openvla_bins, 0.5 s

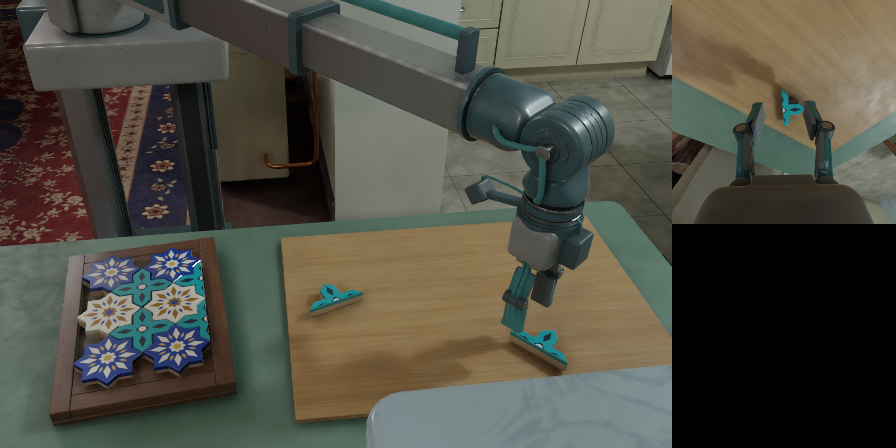R 229 98 824, 0 81 59, 71 -41 57, 51. Camera 637, 0 -81 -59

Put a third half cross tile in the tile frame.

138 131 129 127 125 125 135
